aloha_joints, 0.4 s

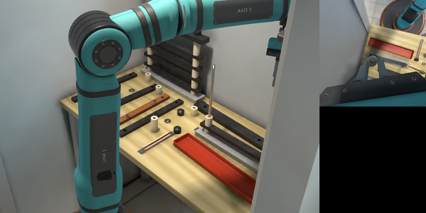R joints 20 -2 95 -15 101 -48, 535 -234 338, -32 -15 -93, -44 90 1, 24. Camera -393 -704 945, 57 59 -57, 72 -69 0
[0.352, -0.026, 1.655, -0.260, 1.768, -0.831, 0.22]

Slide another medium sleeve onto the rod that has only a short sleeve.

[0.368, -0.007, 1.654, -0.276, 1.728, -0.882, 0.01]
